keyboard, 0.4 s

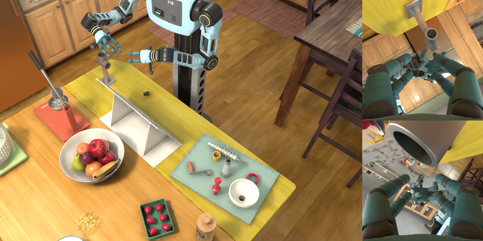R -339 1139 1390, 63 40 -67, 41 57 72, 42, tips 19 -29 131, 19 29 131, -19 29 131, -19 -29 132. L -237 1139 1353, -81 41 42, -59 -49 -64, 36, tips 19 26 131, 19 -26 131, -19 -26 131, -19 26 131. Base. Camera 1360, 1 77 63, 100 -1 0

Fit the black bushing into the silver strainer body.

R> d9 r16 s35 k8 q10 j19 L> d31 r3 s35 i22 q1 j6
